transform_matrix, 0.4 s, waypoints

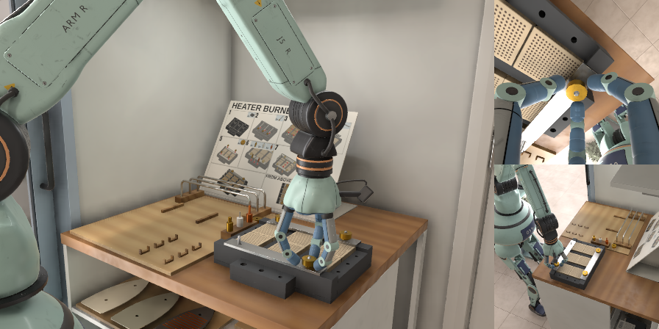R 401 -225 66, 0 0 -100, -99 -16 0, 30, tips 0 -23 146, 20 11 146, -20 13 146. Base. Camera -246 -577 405, 77 59 -24, 61 -79 2
matrix: 0.161 -0.987 0.002 0.401 -0.987 -0.161 0.004 -0.225 -0.004 -0.002 -1.000 0.066; gripper: 0.030; thumb: 0.000 -0.023 0.146; index: 0.020 0.011 0.146; middle: -0.020 0.013 0.146
base: 0.000 0.000 0.000

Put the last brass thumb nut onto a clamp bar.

matrix: 0.269 -0.963 0.001 0.410 -0.963 -0.269 0.004 -0.212 -0.004 -0.002 -1.000 0.095; gripper: 0.034; thumb: 0.000 -0.025 0.146; index: 0.021 0.012 0.147; middle: -0.022 0.013 0.146
